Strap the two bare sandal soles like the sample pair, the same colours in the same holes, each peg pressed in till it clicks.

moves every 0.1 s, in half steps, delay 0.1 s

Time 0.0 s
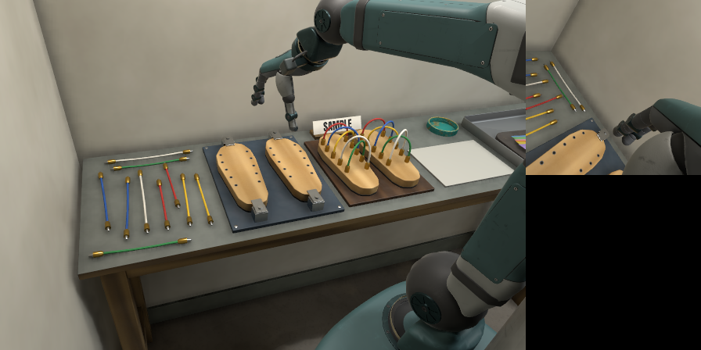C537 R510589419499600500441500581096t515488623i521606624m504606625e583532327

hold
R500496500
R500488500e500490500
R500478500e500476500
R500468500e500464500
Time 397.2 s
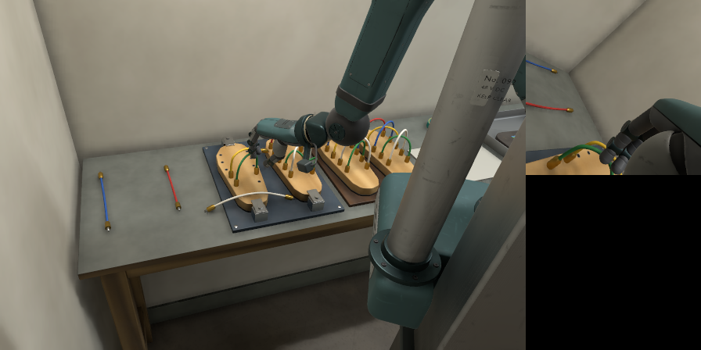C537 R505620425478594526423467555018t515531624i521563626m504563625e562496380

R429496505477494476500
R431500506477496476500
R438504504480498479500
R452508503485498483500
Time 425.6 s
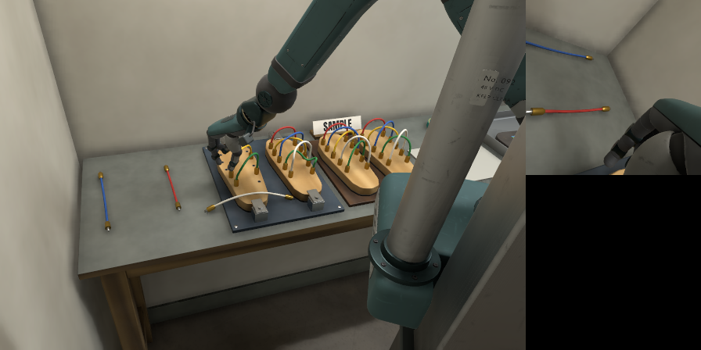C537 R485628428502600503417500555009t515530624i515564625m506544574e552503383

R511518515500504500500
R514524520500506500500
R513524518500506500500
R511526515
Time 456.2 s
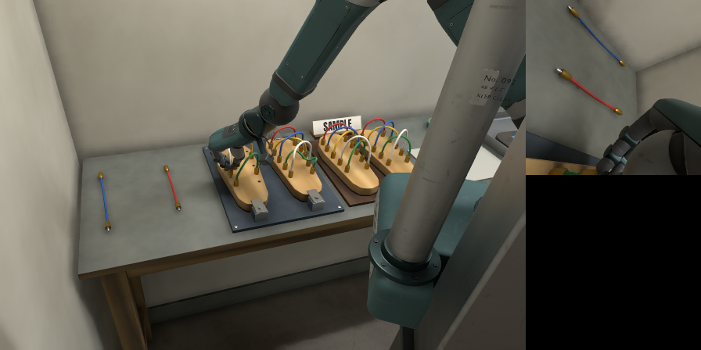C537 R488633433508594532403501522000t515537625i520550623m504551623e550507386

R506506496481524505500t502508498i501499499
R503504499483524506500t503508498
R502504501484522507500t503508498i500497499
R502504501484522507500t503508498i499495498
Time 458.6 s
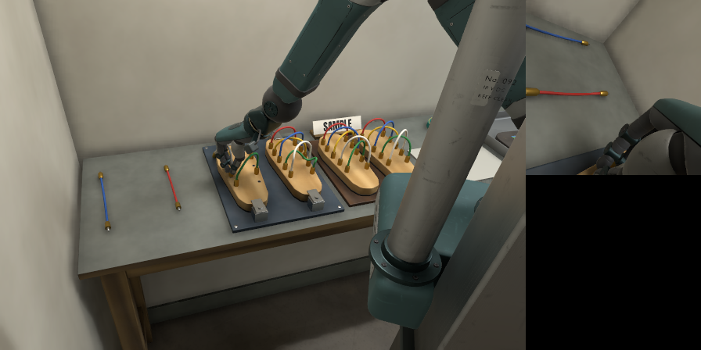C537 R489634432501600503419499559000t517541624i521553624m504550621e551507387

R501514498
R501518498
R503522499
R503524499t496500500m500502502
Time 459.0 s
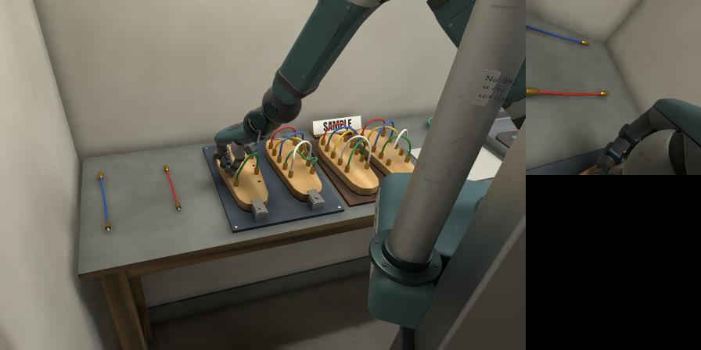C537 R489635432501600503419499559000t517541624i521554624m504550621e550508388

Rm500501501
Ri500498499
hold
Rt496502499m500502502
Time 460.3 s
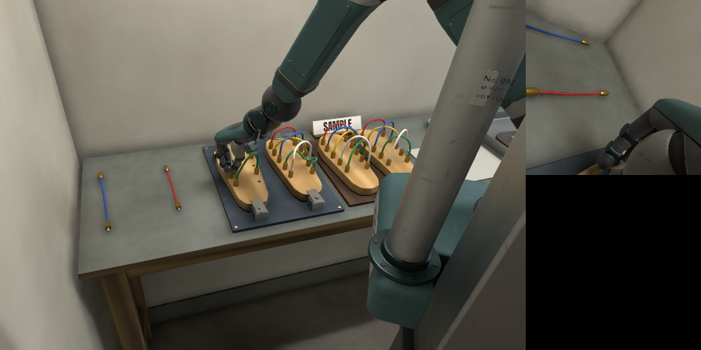C537 R489634432502600503419500559000t515541624i521556625m504549625e551507387

Rt500504499
hold
hold
R497498503t500499500i500503500m500505501
R494494500t500491500i500508500m500512501
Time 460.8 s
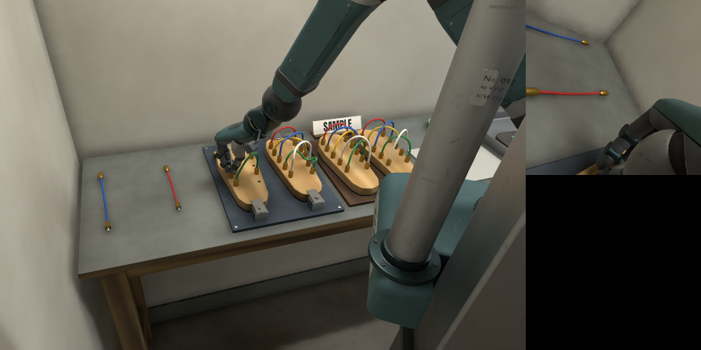C537 R489634432502600503419500559000t515541624i521555625m504550625e551507387

R487484489500498500500t500488500i500510501m500515501
R483468478500494500500t500489500m500511500
R481448476500494500500t500494500
R482434480501492496500
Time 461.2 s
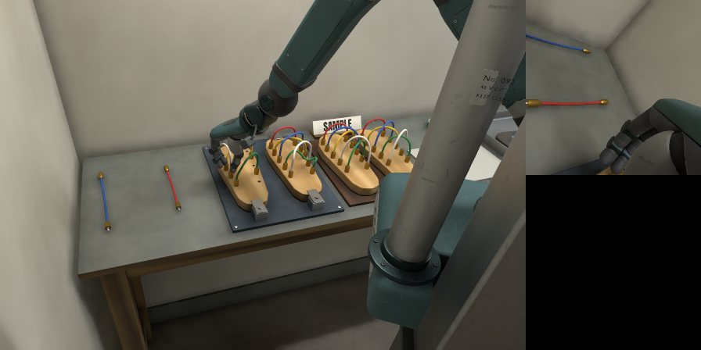C537 R486630429502600503417500557020t515529624i521564626m504564625e551505385

R485438490504484491500
R487456499506476483500
R487482506507472477500
R488498510507470477500
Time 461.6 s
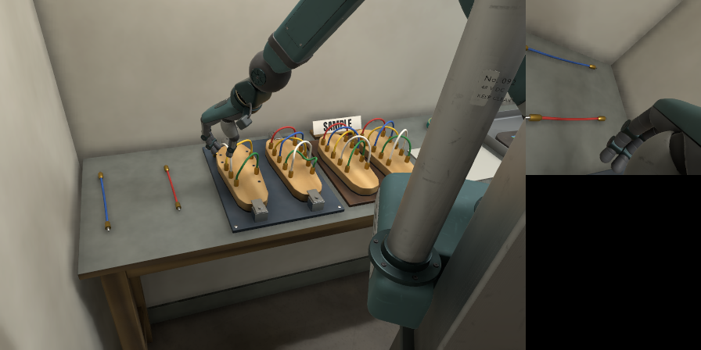C537 R484618428509599507411505546022t515528624i521565626m504565625e555500380

R489506511507470477500
R491506512506470479500
R491506512506468479500
R491508512505468481500
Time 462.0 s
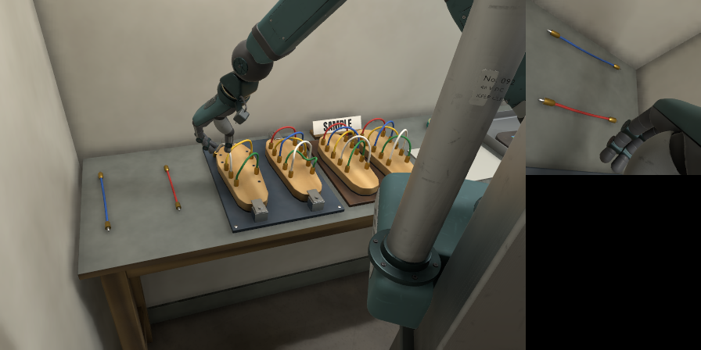C537 R482619431523596515405519526022t515528624i521565626m504565625e552503382

R491508512505468481500
R491508512505468481500
R491506512505466482500
R491506512503466482500
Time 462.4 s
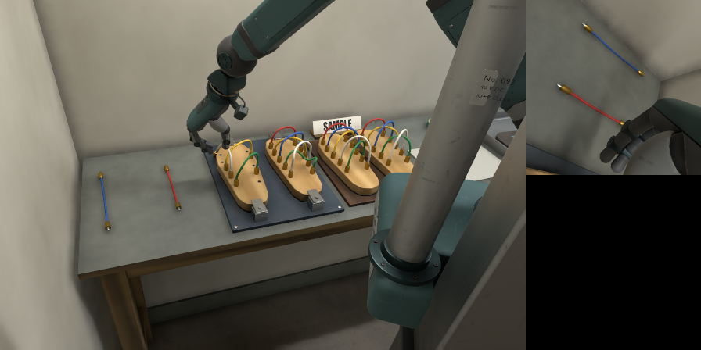C537 R480621434532592525405532504022t515528624i521565626m504565625e548507384

R493506512503468482500
R494508510503468482500
R494506510500466483500
R493506512500466483500
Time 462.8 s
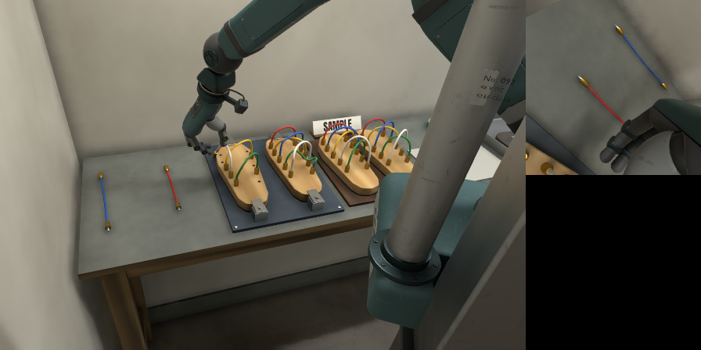C537 R479622436536587534412544482022t515528624i521565626m504565625e545512386

R493508512500466483500
R493506512499466485500
R494506510499464485500
R494506510498464484500
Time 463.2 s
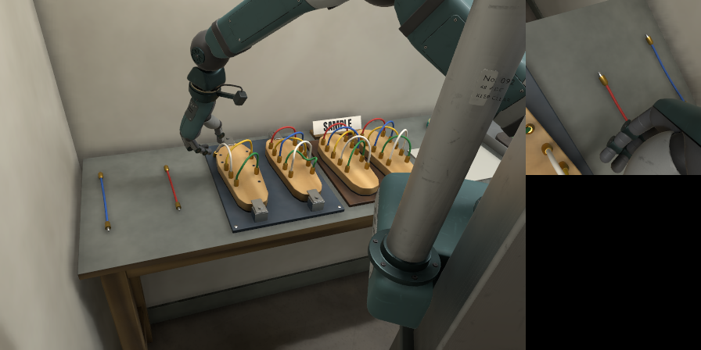C537 R478623439536583543425553461022t515528624i521565626m504565625e541517388

R493506512497464486500
R494506515497466486500
R495506513494466487500
R495506513494466487500
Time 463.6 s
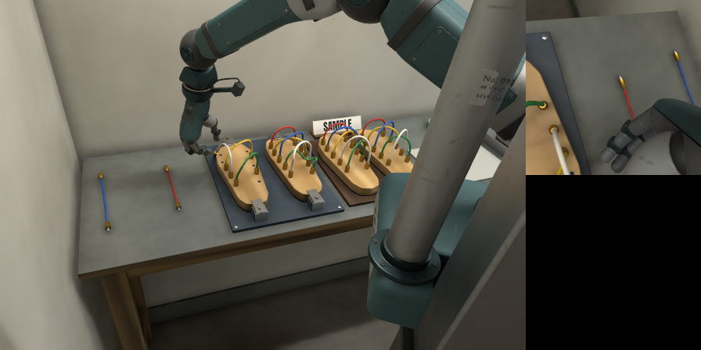C537 R476624442533580550443559443022t515528624i521565626m504565625e538524390

R495506513494464487500
R497506514494464489500
R495506513492464488500
R495506513492466488500
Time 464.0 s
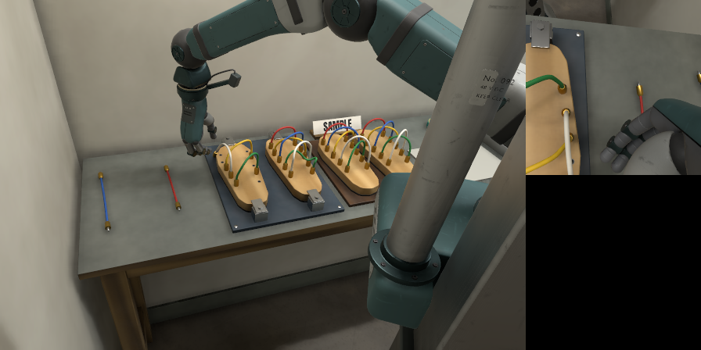C537 R475626445527580554465560428022t515528624i521565626m504565625e535531393

R494506515491466490500
R496506516489464489500
R494506515489464489500
R494506515488466491500
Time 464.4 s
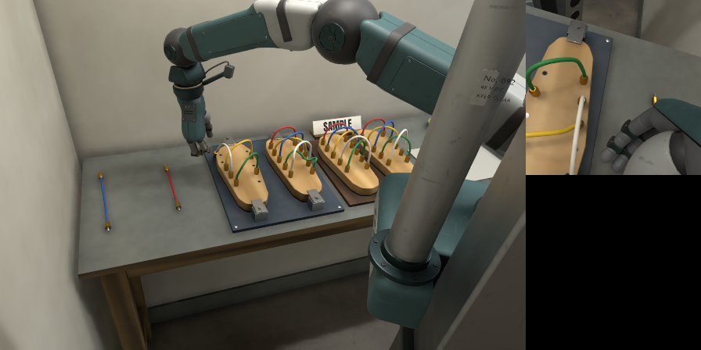C537 R474627448519582554490556418022t515528624i521565626m504565625e533541395

R494504517488466491500
R495504513488470493500
R498504506493482495500
hold
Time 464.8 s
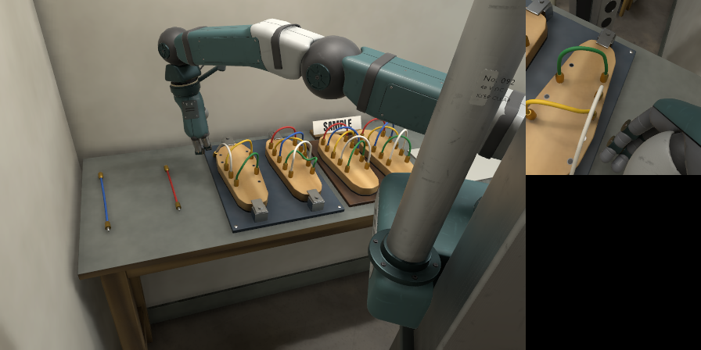C537 R472628451512586550512549414022t515528624i521565626m504565625e531557398

hold
R499500497500500500500
hold
R500500500
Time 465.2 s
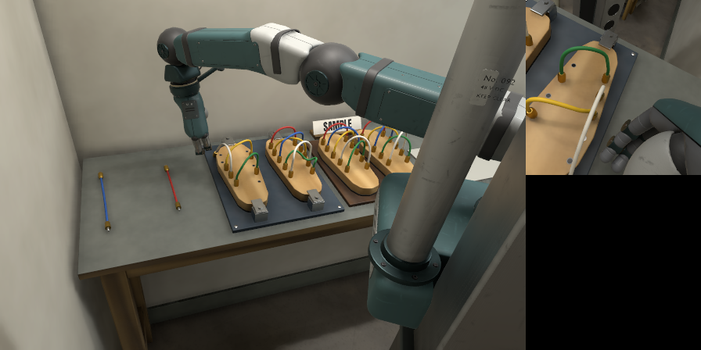C537 R472628451512586550513548413022t515528624i521565626m504565625e531559398

R506504502
R516518508499496502500
R525528514497494501500
R528528515
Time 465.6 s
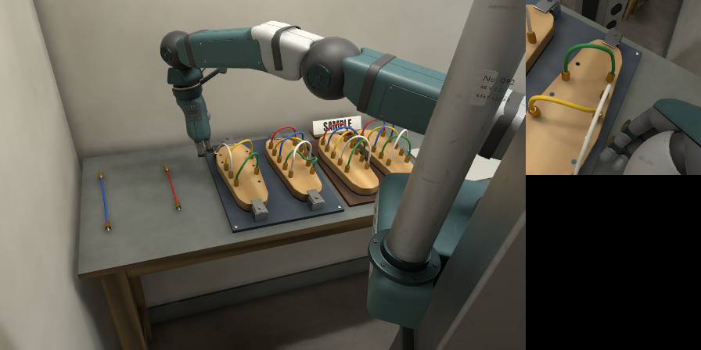C537 R474631452510586550514548414022t515528624i521565626m504565625e531557398

R525526514
R520518510
R515514506
R509506504500502500500
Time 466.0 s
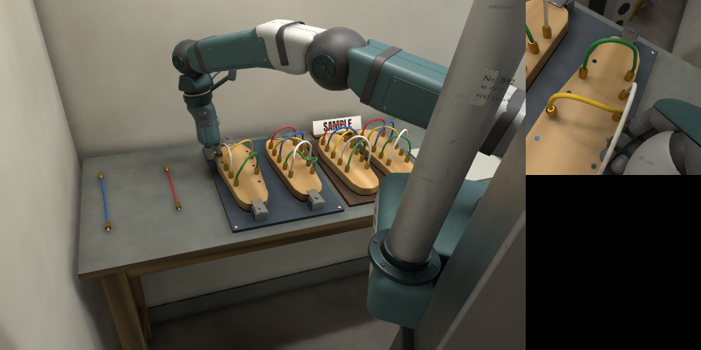C537 R479635454510587549515547413022t515528624i521565626m504565625e533554400

hold
hold
R500500500t500503500i500498500m500497500
Rt499503501i501497500
Rm500496500
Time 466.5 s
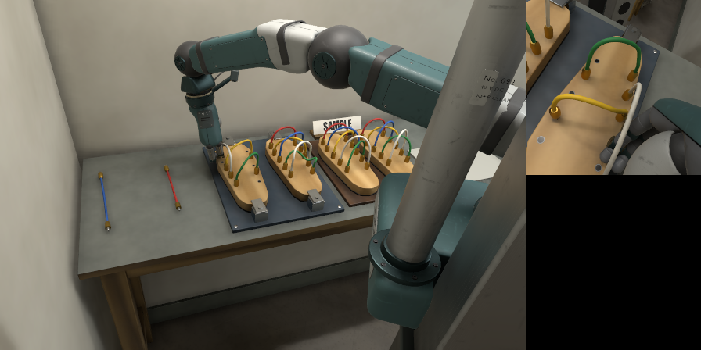C537 R479636455510587549514548413020t515529624i521564626m504564625e533553401

Rt500504500i500496499m500496499
Rt501506499i499496499m500496499
Rt501507499i499496499m500496499
Rt501506499i500497500m500496499
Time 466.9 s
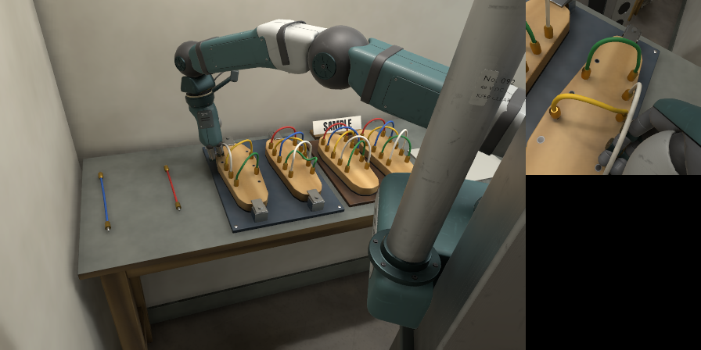C537 R479636455510587549514548413010t515534625i521559625m504559625e533553401

Rt501506500i500497500m500496499
Rt501504500i500496500m500496499
Ri500495499m500496499
Ri499494498m500496498
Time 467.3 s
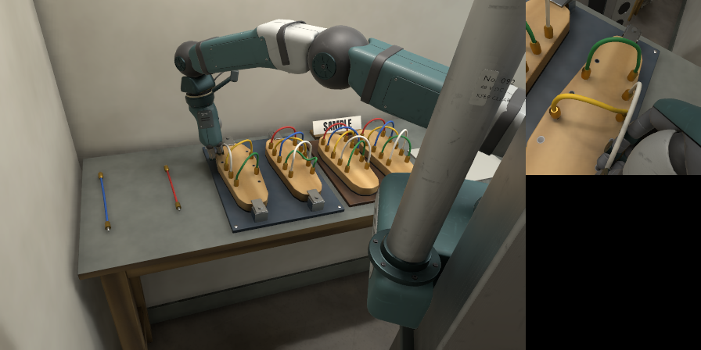C537 R479636455510587549514548413000t516540625i521556625m504554623e533553401

Rm500496499
hold
R500486500i500495498m500499500
R501470498502500501500
